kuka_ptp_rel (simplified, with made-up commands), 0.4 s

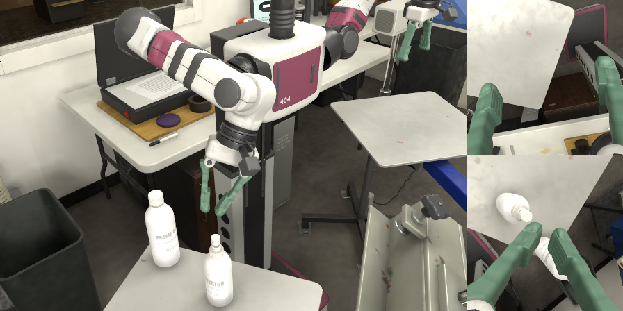R joints -5 131 107 -78 82 -124, 318 -451 247, -1 -45 -89, -63 -69 35, 10. L joints 15 136 115 -42 86 -159, 270 287 322, 0 0 -100, 0 -100 0, 100. Torso joints 841. Camera 766 -769 735, -63 52 -57, 65 76 -3

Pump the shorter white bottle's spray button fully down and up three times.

R: PTP_REL {A1 8.65, A2 3.22, A3 6.88, A4 5.17, A5 5.21, A6 4.90}
R: GRIP(67.1)
L: PTP_REL {A1 0.11, A2 -0.07, A3 0.06, A4 -0.04, A5 0.06, A6 0.10}
